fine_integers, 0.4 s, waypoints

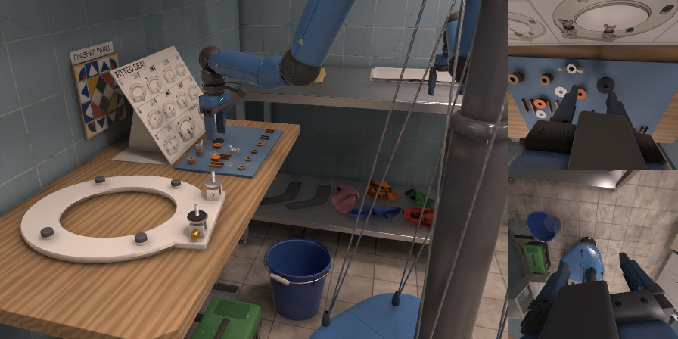R 270 -442 112, 0 0 -100, -57 -82 0, 94. L 538 321 50, -1 0 -100, 51 -86 -1, 54. Base. Camera -577 928 509, 75 -50 -42, -56 -83 -2
27017,-44237,11182,29975,-9340,27,9400,53828,32106,4960,-30255,-8311,101,5413,0,0,0

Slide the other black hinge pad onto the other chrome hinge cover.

26959,-44213,11174,29979,-9342,28,9400,56052,30716,4567,-30291,-8323,30,5413,-42,9,2
